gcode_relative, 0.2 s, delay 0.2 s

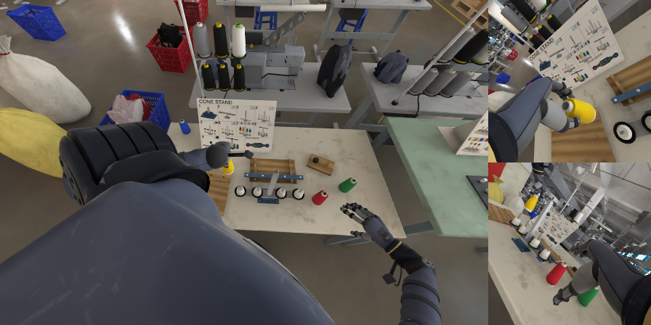R 493 -154 167, 12 59 -80, 20 77 60, 96, tips 15 -12 123, 21 106 124, 4 106 125, -13 107 122, -28 104 102. L 322 368 243, 0 0 -100, -68 -73 0, 37, tips 15 -18 125, 24 -70 125, 6 -71 125, -10 -42 56, -22 -42 51. Base. Head 44 60. Camera 98 46 889, 36 35 -87, 70 -72 0

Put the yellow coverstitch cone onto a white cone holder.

T2 G91 G1 X12.3 Y-44.1 Z3.0 A-0.1 B0.0 C-5.0 S22.6
